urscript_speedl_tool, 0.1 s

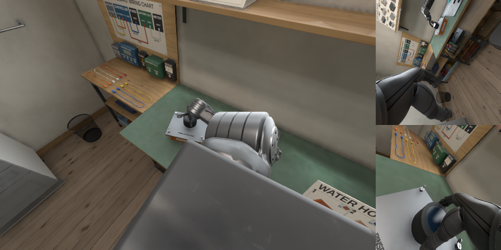R 13 596 494, -2 100 0, -11 -1 99, 81, tips 13 -11 103, 20 89 104, 5 90 105, -8 33 55, -18 33 50. L -586 442 -198, -38 91 18, -42 0 -91, 56, tips 13 -5 105, 20 -74 106, 5 -74 106, -8 -34 55, -18 -33 50. Base. Head -60 53. Camera 1533, 0 80 60, 100 0 0

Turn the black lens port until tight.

speedl(in_tool([0.001, 0.000, -0.024, 0.04, -0.01, -1.78]), a=5) # right
rq_move(0) # right
set_thumb([0.000, 0.000, 0.000]) # right
set_index([0.000, 0.000, 0.000]) # right
set_middle([0.000, 0.000, 0.000]) # right
set_ring([0.000, 0.000, 0.000]) # right
set_little([0.000, 0.000, 0.000]) # right
speedl(in_tool([0.000, 0.000, 0.000, 0.00, 0.00, 0.00]), a=5) # left
rq_move(77) # left
set_thumb([0.000, 0.000, 0.000]) # left
set_index([0.000, 0.000, 0.000]) # left
set_middle([0.000, 0.000, 0.000]) # left
set_ring([0.000, 0.000, 0.000]) # left
set_little([0.000, 0.000, 0.000]) # left
set_base([0.000, 0.000, 0.00])
set_head([0.00, 0.00])
